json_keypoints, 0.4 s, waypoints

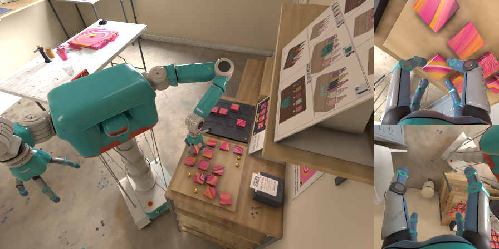R 343 -242 1267, 0 1 -100, 0 100 1, 126, tips 0 -73 123, 72 0 123, 0 72 123, -72 0 123. L 299 306 898, -1 1 -100, 83 56 0, 54, tips 0 34 123, 33 0 123, 0 -33 123, -34 0 123. Base. Camera 775 -26 1781, -55 33 -76, 56 83 -4
{"right": {"points": [343.3, -243.6, 1387.3, 342.6, -315.5, 1266.6, 342.8, -169.4, 1268.0], "thumb": [0.0, -72.6, 123.2], "index": [72.4, 0.0, 123.3], "middle": [0.0, 72.4, 123.3], "ring": [-72.4, 0.0, 123.3]}, "left": {"points": [299.6, 305.2, 1018.4, 329.6, 326.9, 898.4, 268.3, 285.1, 898.5], "thumb": [0.0, 34.1, 123.2], "index": [33.5, 0.0, 122.9], "middle": [0.0, -33.4, 123.2], "ring": [-33.6, 0.0, 122.8]}, "base": [0.0, 0.0, 0.000]}

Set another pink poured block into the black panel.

{"right": {"points": [343.0, -242.0, 1388.1, 343.0, -315.1, 1268.1, 343.0, -169.0, 1268.1]}, "left": {"points": [299.0, 305.7, 1016.9, 329.3, 327.0, 896.8, 267.8, 285.1, 896.9], "thumb": [0.0, 33.5, 123.1], "index": [33.6, 0.0, 122.8], "middle": [0.0, -33.3, 123.1], "ring": [-33.8, 0.0, 122.7]}, "base": [-0.6, 0.0, 0.001]}
